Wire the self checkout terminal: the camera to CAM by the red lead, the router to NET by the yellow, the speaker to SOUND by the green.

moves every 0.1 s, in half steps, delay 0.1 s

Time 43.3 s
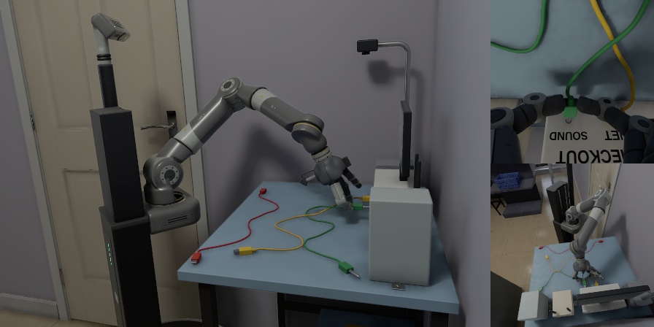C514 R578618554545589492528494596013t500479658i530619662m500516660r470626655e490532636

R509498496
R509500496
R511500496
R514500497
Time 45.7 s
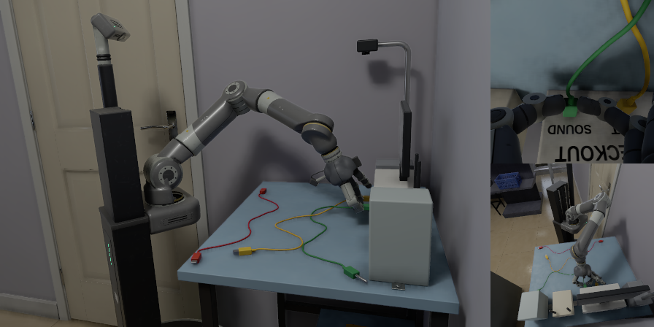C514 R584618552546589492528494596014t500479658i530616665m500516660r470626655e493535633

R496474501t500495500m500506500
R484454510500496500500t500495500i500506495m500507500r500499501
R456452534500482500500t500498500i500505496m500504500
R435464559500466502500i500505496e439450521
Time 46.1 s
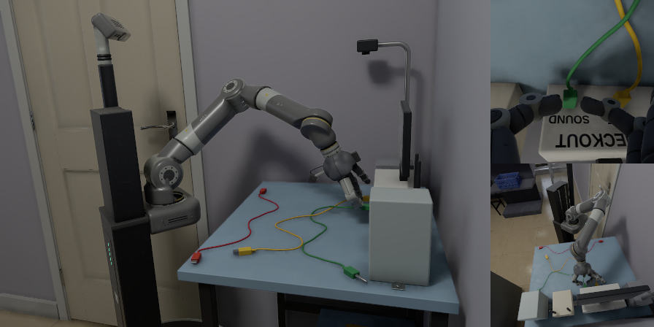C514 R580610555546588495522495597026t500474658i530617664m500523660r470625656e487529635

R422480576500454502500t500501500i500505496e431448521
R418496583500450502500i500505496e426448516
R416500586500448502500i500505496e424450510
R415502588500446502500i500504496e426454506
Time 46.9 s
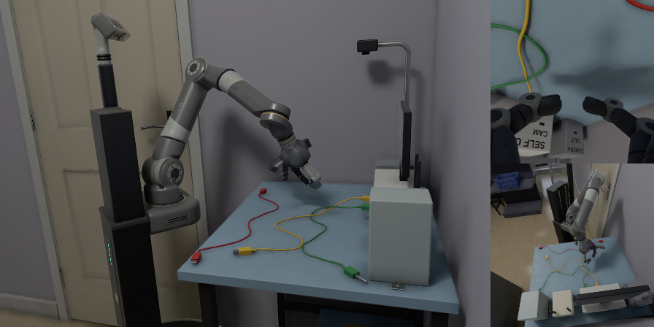C514 R546609590539589525452496588026t500474658i530624657m500524660r470625656e454510640

R417512588500446502500e440482505
R417512588500446502500e444486508
R417512588500448502500e445492512
R419514587501448504500e448496515
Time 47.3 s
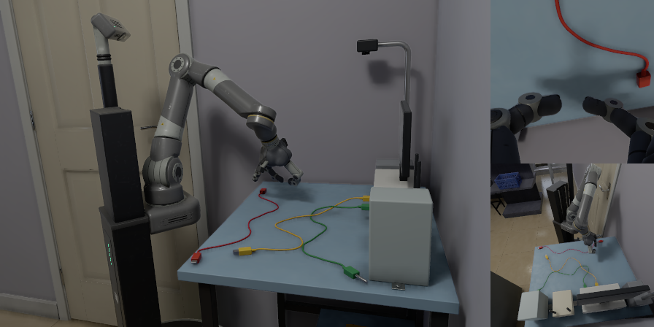C514 R525611612524589539419497558026t500474658i530624657m500524660r470625656e440507643

R423514580501452504500e455500518
R433514570502458502500
R452510551502468502500
R470506533500480502500
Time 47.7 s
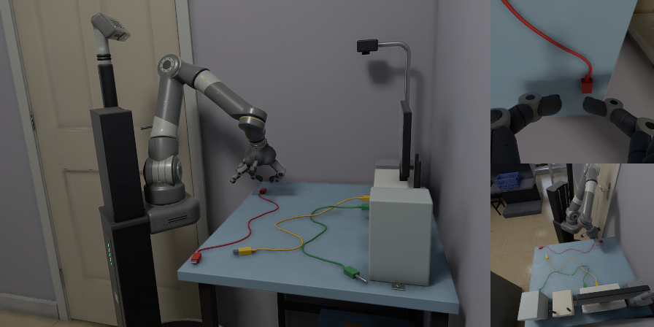C514 R510614627510589544405496531026t500475658i530624657m500524660r470625656e431507647

R487502515500490502500
hold
R500500498
hold
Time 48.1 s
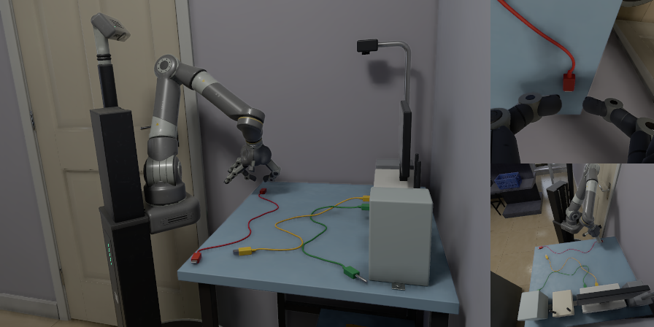C514 R509614629508589545404495526026t500475658i530624657m500524660r470625656e430507647

R500504502
R503514503500502500500
R503528505
R501538506500502500500
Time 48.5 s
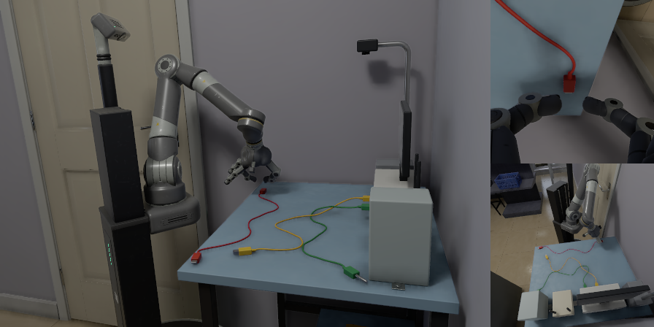C514 R509617630508589545404495527026t500475658i530624657m500524660r470625656e432507647

R501542506500502500500
R503540503
R502532502500502498500
R500522500
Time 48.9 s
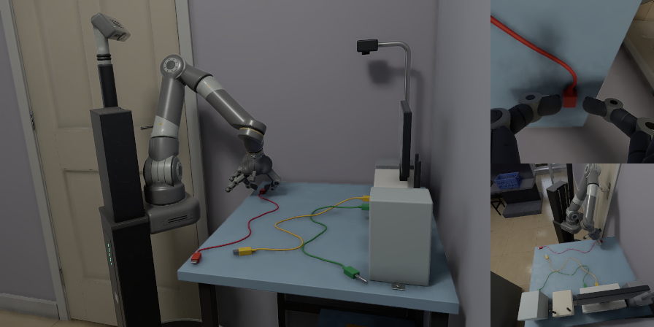C514 R509626631508589545404495528026t500475658i530624657m500524660r470625656e437508647

R498512500
R500506500
hold
hold
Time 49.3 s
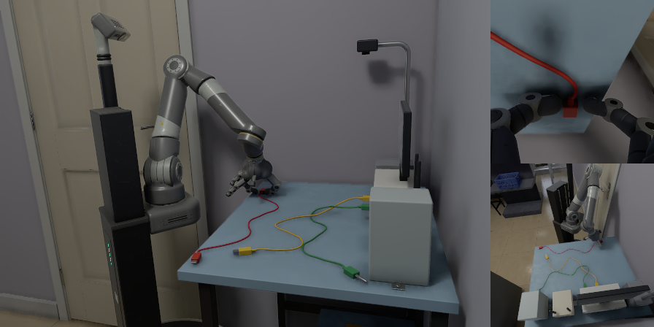C514 R509628631509589545404496528025t500475657i530624657m500523660r470625656e438508647

Rt500504501m500495500
hold
Rm500495500
Rt500503500m500495500
Rt500503500m500495500
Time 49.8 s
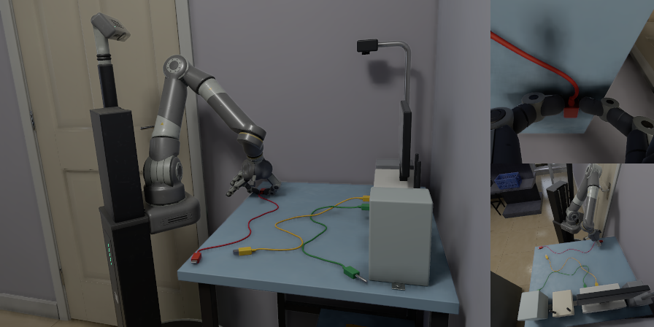C514 R509628631509589545404496528015t500479658i530624657m500517660r470625656e438508647

Rt500503500m500495500
Rt500501498i500499501m500495497r500499501
Rt500507496i500494505m500486492r500495505
Rt500512492i500493506m500479486r500493506
Rt500510495i500492506m500483490r500493506
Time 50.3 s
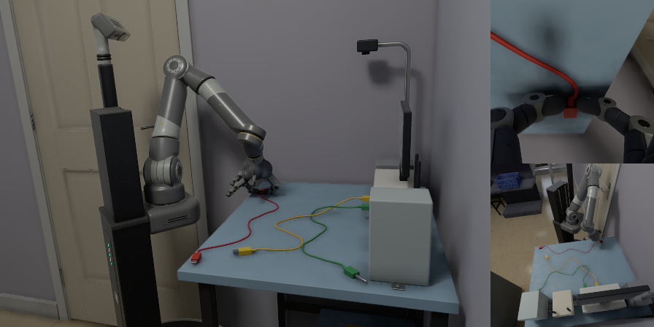C514 R509628631509589545404496528013t500479658i530621660m500516660r470623659e438508647

Rt500511494i500492506m500482489r500492506
Rt500509495i500492506m500484491r500492506
Rt500511494i500492505m500482489r500492506
Rt500507496i500492505m500487493r500492505
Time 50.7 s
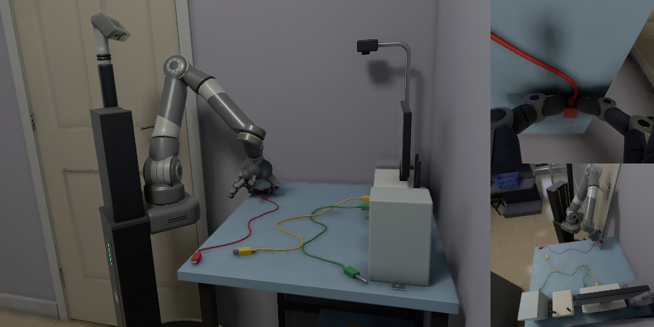C514 R509628631509589545404496528013t500479658i530612667m500516660r470613666e438508647

Rt500506497i500492505m500489494r500492505
Ri500509494m500490494r500510493
Ri500514491r500513490
Ri500513490r500513490
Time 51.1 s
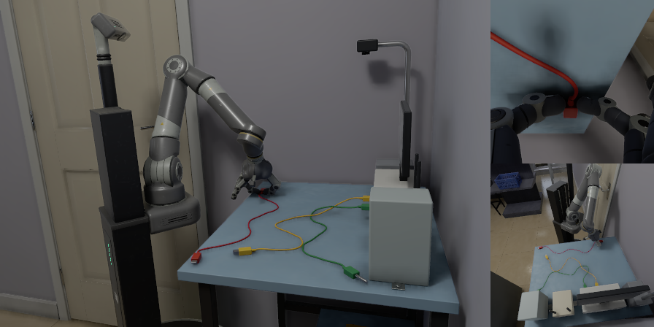C514 R509628631509589545404496528013t500479658i530610668m500516660r470613667e438508647

Ri500512490r500510492
Ri500505496r500508493
hold
Ri500505495
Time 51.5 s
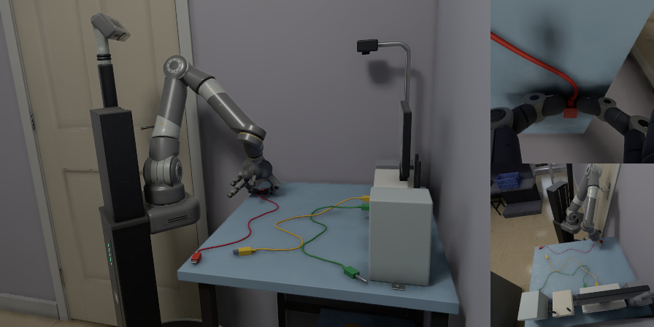C514 R509628631509589545404496528013t500479658i530622659m500516660r470625657e438508647

hold
hold
hold
R502476500
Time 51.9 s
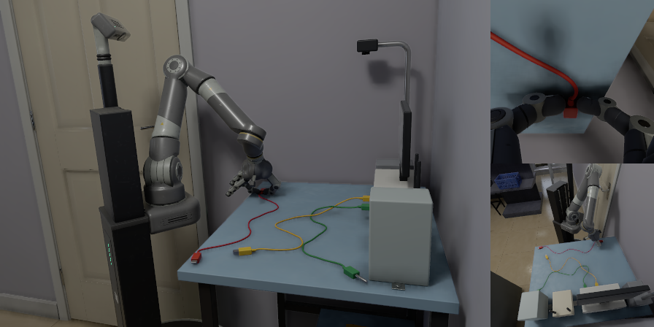C514 R509628631509589545404496528013t500479658i530626656m500516660r470626655e438508647

R507450496500504500500
R530444485500520500500
R556450474500536500500
R576468463500548500500
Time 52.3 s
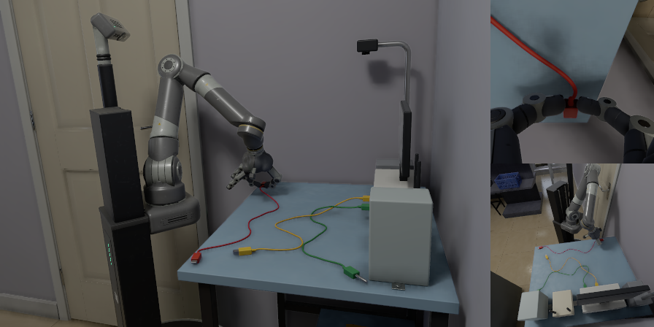C514 R516617628516589543409496542013t500479658i530626656m500516660r470626655e434508647

R585482457500552498500
R587490457499554496500
R589492458497556497500
R587494459498556498500
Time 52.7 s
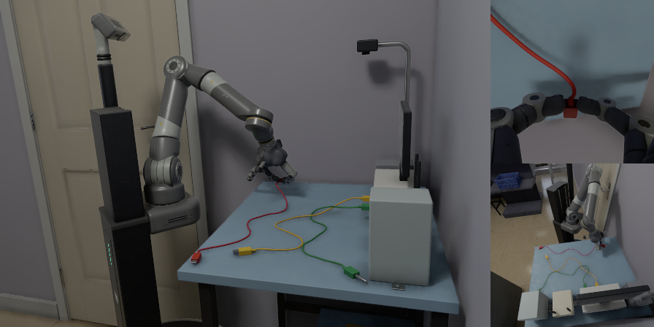C514 R533614619530589534430496572013t500479658i530626656m500516660r470626655e442511650

R587496459498556498500
R589498456498556498500
R589498458497556497500
R589500458497556497500
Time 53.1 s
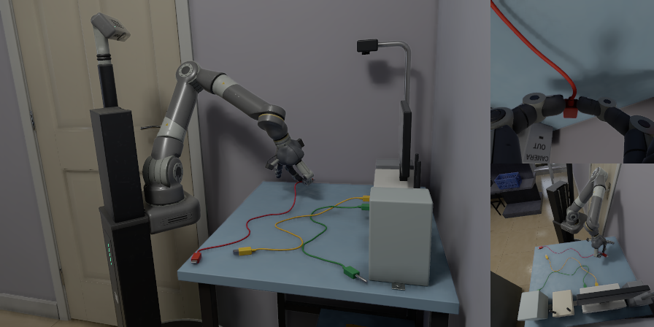C514 R556613608542589515472498596013t500479658i530626656m500516660r470626655e453518656

R590502460498554498500
R590506460498554498500e569566534
R590508460496554499500
R588512463496548499500
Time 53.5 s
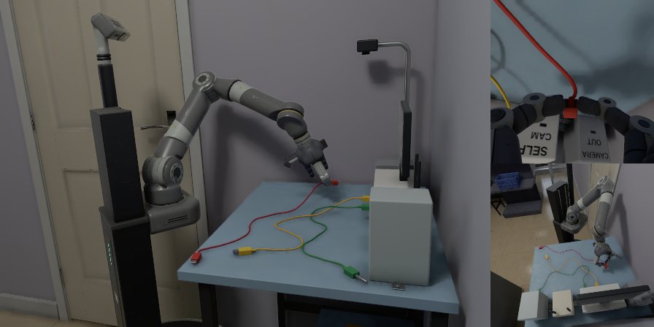C514 R575614599544590495513500599013t500479658i530626656m500516660r470626655e469532663

R582518464498538498500
R562522474500522498500
R538520486
R515512495
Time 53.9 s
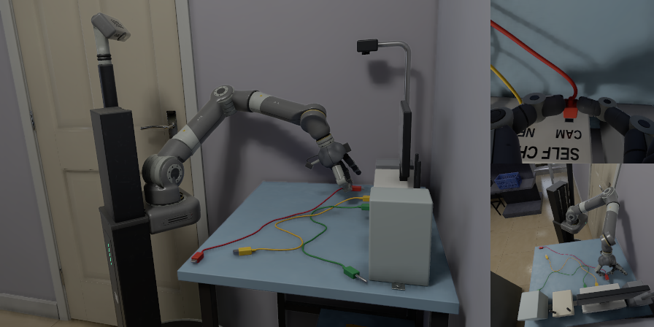C514 R589618593542590486532500595013t500479658i530626656m500516660r470626655e481541661

R503504497500500498500
hold
hold
hold
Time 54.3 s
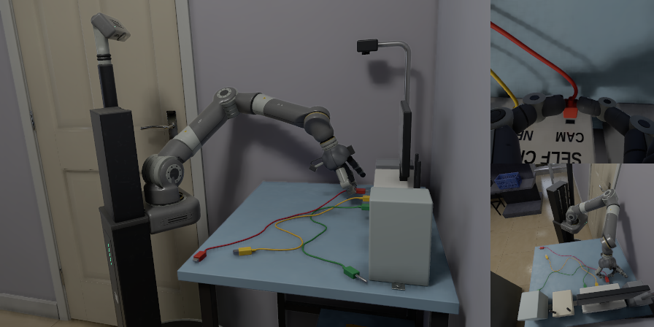C514 R590619593543589486532500595013t500479658i530626656m500516660r470626655e481542661

R502500500
R508498498
R510498498502500500500
R509498496
R511498496502500500500
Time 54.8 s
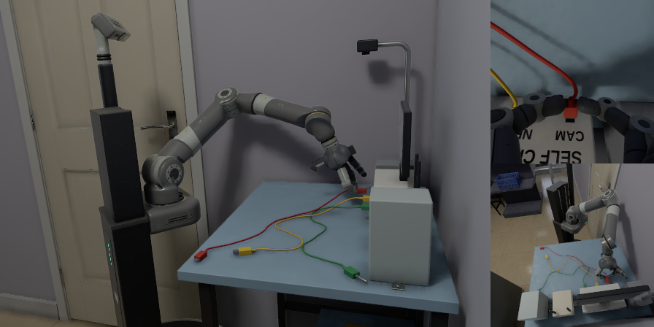C514 R592618592543589486532499595013t500479658i530626656m500516660r470626655e483542659

R512498497
R511500496
R509500496
R510500498
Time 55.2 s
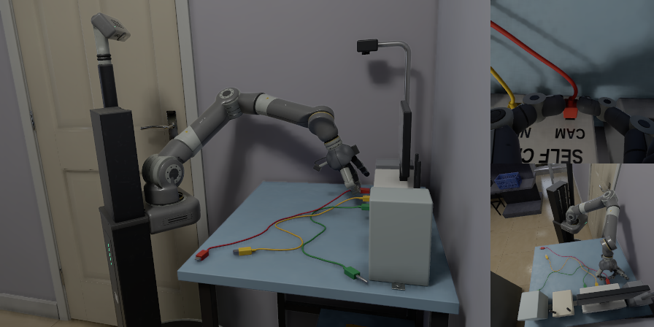C514 R594618591543589487532499595013t500479658i530626656m500516660r470626655e485542658

R510500498
R509500496
R511500496
R513500495
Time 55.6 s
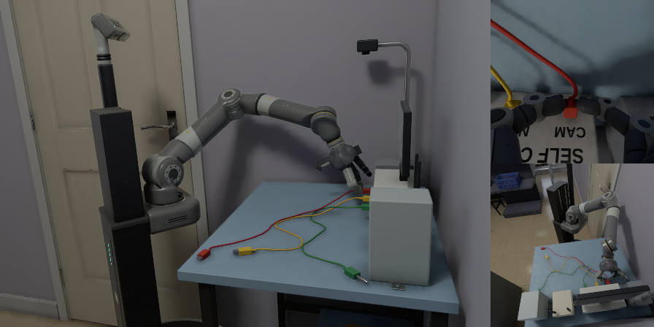C514 R596618591543589487532499595013t500479658i530626656m500516660r470626655e486543657

R515500495
R517500494
R519502494
R519502494
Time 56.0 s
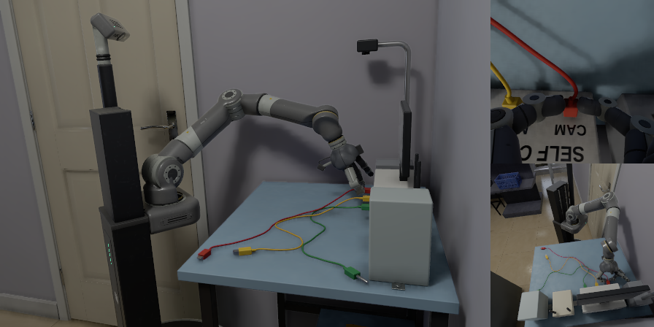C514 R597618591543589487532499595014t500479657i530626656m500516659r470626655e487544656

hold
hold
hold
hold
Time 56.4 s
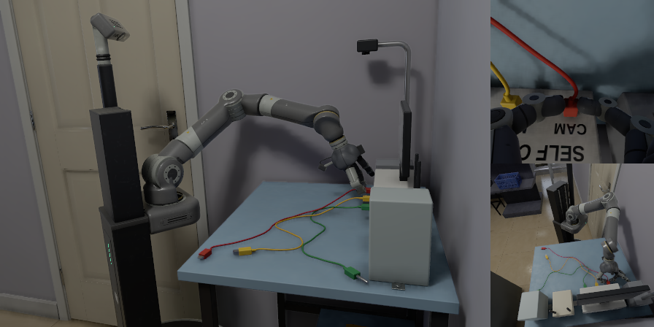C514 R598618590543589487532499595014t500479657i530626656m500516659r470626655e488544655

R506500499t500504499m500493497
R502500500t500501499m500498499
Rt500499500m500501500
R502496498t500497500m500502500
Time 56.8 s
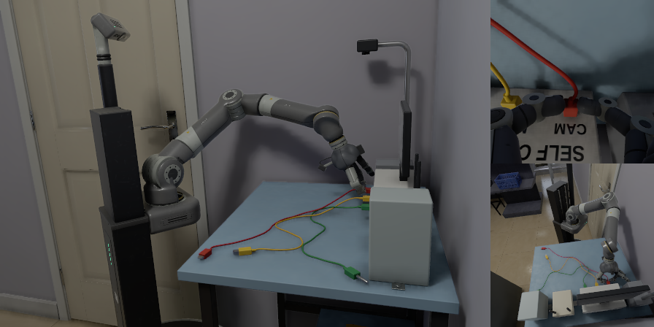C514 R597618590543589487532499595015t500478657i530626656m500517659r470626655e487544656

R496476499t500496500m500504500
R485454497500498502500t500496500m500504500
R453452480504488507500t500498500m500504500
R423462457505476513500i500499501m500503501r500499501
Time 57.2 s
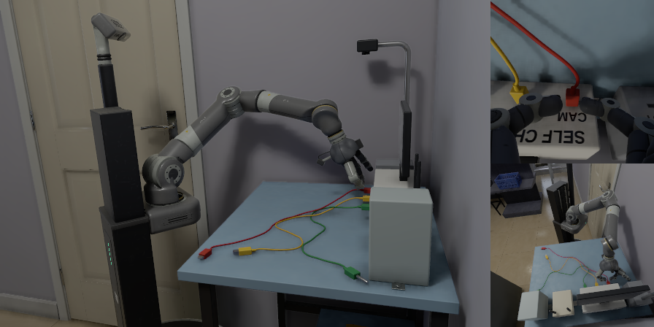C514 R593611589542590489528499596022t500475657i530626656m500521659r470626655e484538654

R405478441506470519500t500500501
R398492434505468523500e491456447
R397500432503466524500t500500501r500499501e495466450
R397500430503466524500m500501500e497470449
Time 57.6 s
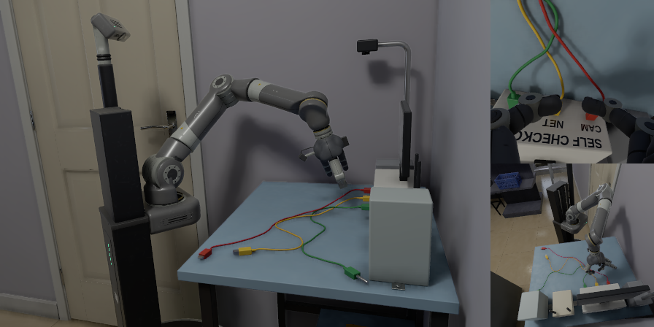C514 R568608573527596502501498600024t500475658i530625656m500522660r470625656e481527643

R395500431501466524500
R397502432499466525500
R395504432497466525500
R395504432495468524500
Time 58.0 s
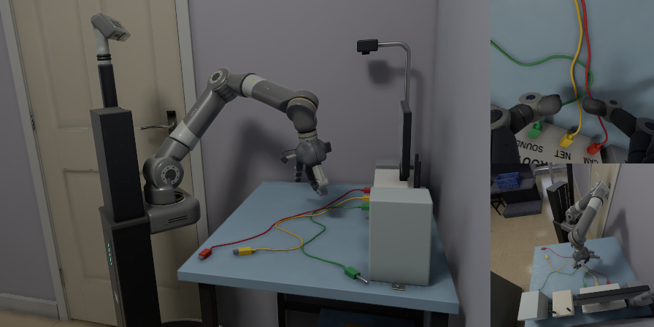C514 R545608558509599505475497597025t500475658i530625656m500523660r470625657e480522633

R395504432495468524500
R398506434493466524500
R396508434491466522500
R396508434489468523500
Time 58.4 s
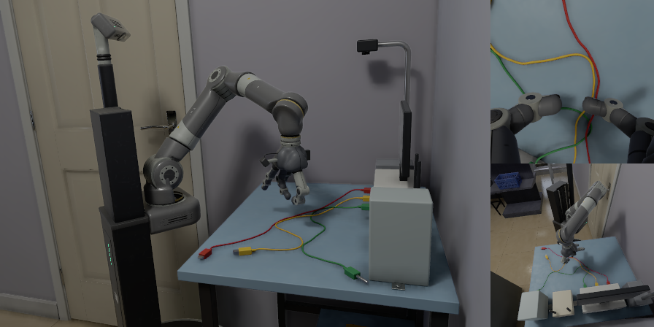C514 R522609544493600500452497588025t500475658i530625656m500523660r470625657e481521629

R396510436489468523500
R396510436486466521500
R394510437486466519500
R394510437483466518500
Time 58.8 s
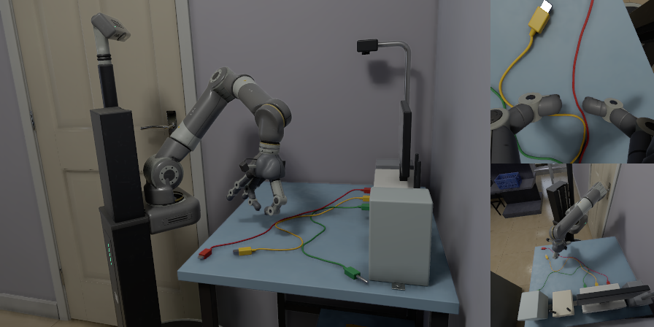C514 R501611531481598489434496575025t500475658i530625656m500523660r470625657e482522629

R396512434481468518500
R396510436481468518500
R401510441483468514500
R411510450482472512500
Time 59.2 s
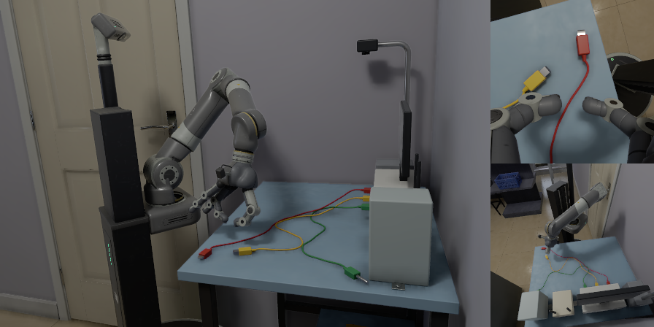C514 R476614515476592470416496555025t500475658i530625656m500523660r470625657e482522630

R434506461486480509500
R458504476489488506500
R479502488493494506500
R493500497497498503500
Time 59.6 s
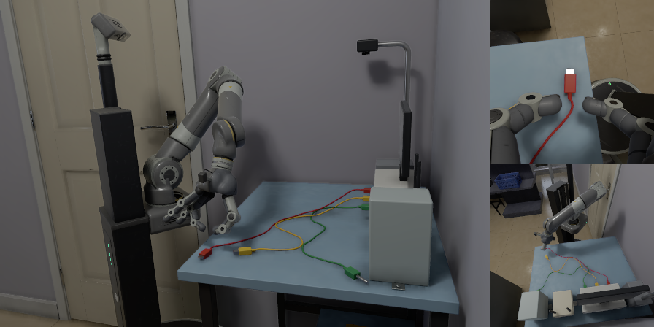C514 R469614510475589463412495548025t500475658i530625656m500523660r470625657e481522630

hold
hold
R500514498
R500530498
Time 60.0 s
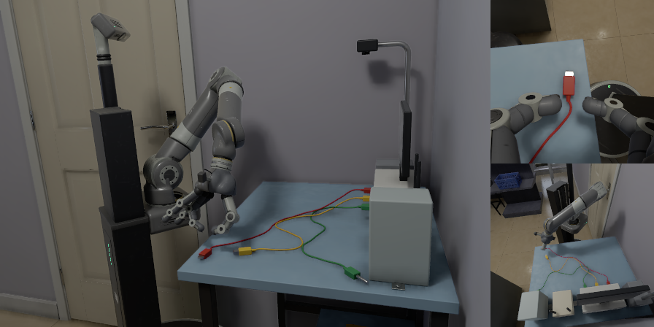C514 R469616510475589462412495548025t500475658i530625656m500523660r470625657e482522630

R499540496
R501542496
R502540498
R500534500
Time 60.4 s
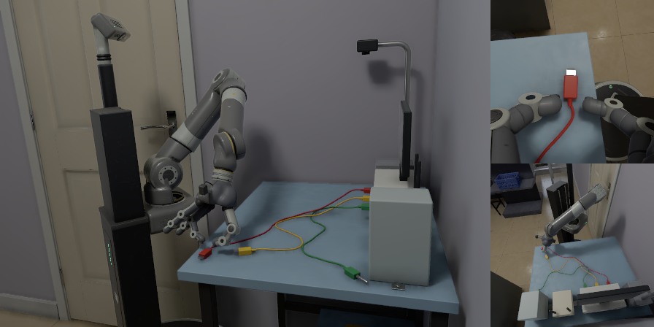C514 R469626509474589462412495548025t500475658i530625656m500523660r470625657e485524626

R498522500
R500512500
hold
R500502500
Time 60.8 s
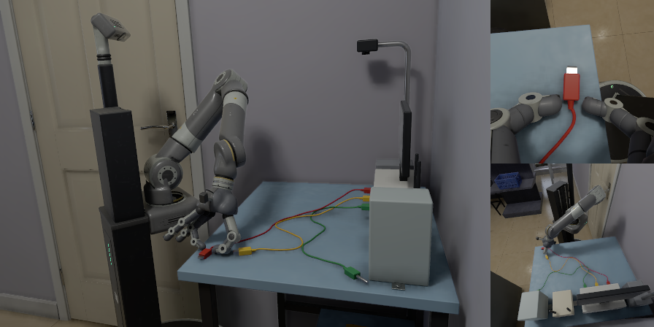C514 R468628509474589462412495548025t500475658i530625656m500523660r470625657e486525625

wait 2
Rt500505500m500495500
hold
Rm500495500
Rt500503500m500495500
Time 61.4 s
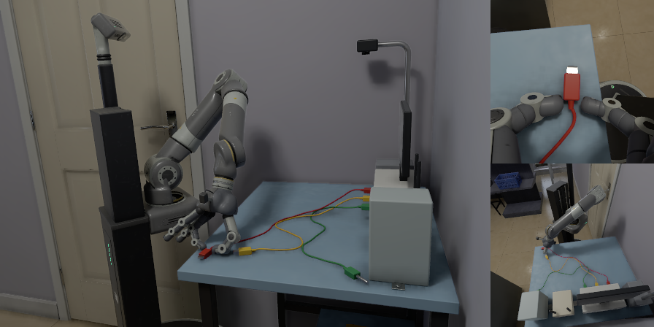C514 R468628509475589462412496548017t500479657i530625656m500519660r470625657e486524625

Rt500498500m500499500
Rt500503498i500497503m500492496r500497503
Rt500509495i500493506m500484490r500493506
Ri500493506m500483490r500493506
Rt500506497i500492506m500490495r500492506
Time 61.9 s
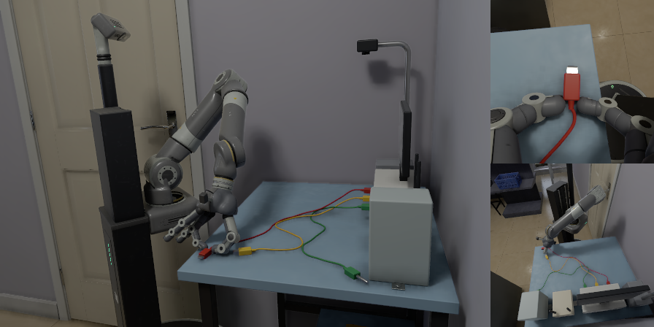C514 R468628509475589462412495548014t500479657i530620661m500516659r470619661e486524625

Rt500507497i500492506m500490496r500492506
Ri500492506r500492506
Ri500492505r500492505
Ri500492505m500489495r500492505
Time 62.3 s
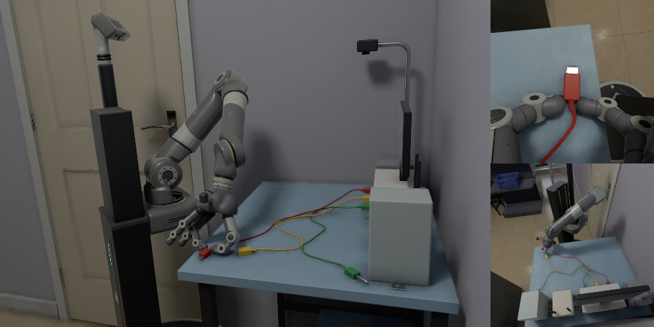C514 R468628509475589462412495548013t500480657i530610668m500516660r470610668e486524625

Ri500513490r500513490
Ri500513490r500513490
Ri500513490r500513490
Ri500509493r500509493
